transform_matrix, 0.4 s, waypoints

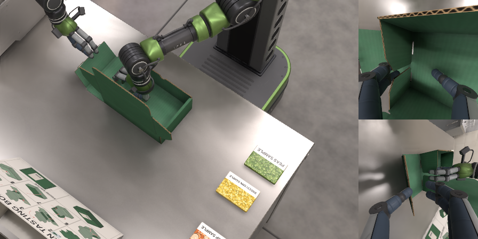R 572 -234 87, 4 78 -63, 3 62 78, 26, tips 0 -20 145, 12 23 146, -12 23 146. L 579 -70 35, -1 -47 -88, 4 88 -47, 65, tips 0 36 144, 12 -46 147, -12 -45 147. Base. Camera 1179 577 1752, -32 -24 -92, -58 81 -1
right matrix: -0.999 0.025 0.036 0.572 0.044 0.625 0.779 -0.234 -0.003 0.780 -0.625 0.087; gripper: 0.026; thumb: 0.000 -0.020 0.145; index: 0.012 0.023 0.146; middle: -0.012 0.023 0.146
left matrix: -0.999 0.037 -0.014 0.579 0.039 0.880 -0.472 -0.070 -0.006 -0.473 -0.881 0.035; gripper: 0.065; thumb: 0.000 0.036 0.144; index: 0.012 -0.046 0.147; middle: -0.012 -0.045 0.147
base: 0.000 0.000 0.000

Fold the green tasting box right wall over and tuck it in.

right matrix: -0.999 0.027 0.031 0.570 0.041 0.659 0.751 -0.270 0.000 0.752 -0.660 0.048; gripper: 0.029; thumb: 0.000 -0.023 0.146; index: 0.012 0.023 0.147; middle: -0.012 0.023 0.147
left matrix: -0.999 0.037 -0.018 0.578 0.042 0.871 -0.489 -0.071 -0.002 -0.489 -0.872 0.026; gripper: 0.062; thumb: 0.000 0.039 0.145; index: 0.012 -0.039 0.147; middle: -0.012 -0.039 0.147
